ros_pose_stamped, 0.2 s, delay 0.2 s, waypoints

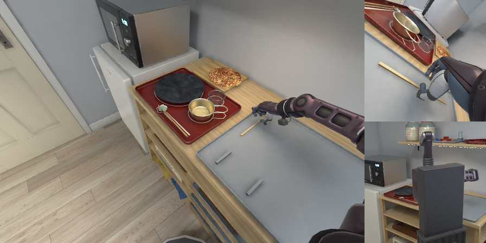R 537 -422 862, 11 5 -99, 92 38 12, 11, tips 14 23 91, 14 57 92, 5 36 62, -8 34 55, -18 32 50. Base. Head -10 48. Camera 128 -17 1382, 65 -11 -75, -17 -98 0
pose: {position: {x: 0.5368, y: -0.4218, z: 0.8619}, orientation: {x: 0.556, y: 0.829, z: 0.050, w: 0.031}}
gripper: {position: 0.0113}
thumb: {thumb_x: 0.0142, thumb_y: 0.0229, thumb_z: 0.0905}
index: {index_x: 0.0142, index_y: 0.0572, index_z: 0.0916}
middle: {middle_x: 0.0050, middle_y: 0.0365, middle_z: 0.0622}
ring: {ring_x: -0.0082, ring_y: 0.0337, ring_z: 0.0552}
little: {little_x: -0.0180, little_y: 0.0323, little_z: 0.0501}
base: {forward: 0.0000, left: 0.0000, turn_left: 0.000}
head: {pan: -0.175, tilt: 0.846}

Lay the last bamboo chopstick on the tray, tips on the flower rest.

pose: {position: {x: 0.5390, y: -0.4213, z: 0.8550}, orientation: {x: 0.559, y: 0.829, z: 0.020, w: 0.013}}
gripper: {position: 0.0077}
thumb: {thumb_x: 0.0142, thumb_y: 0.0246, thumb_z: 0.0900}
index: {index_x: 0.0146, index_y: 0.0528, index_z: 0.0909}
middle: {middle_x: 0.0049, middle_y: 0.0365, middle_z: 0.0617}
ring: {ring_x: -0.0082, ring_y: 0.0337, ring_z: 0.0550}
little: {little_x: -0.0188, little_y: 0.0323, little_z: 0.0501}
base: {forward: -0.0003, left: -0.0002, turn_left: 0.000}
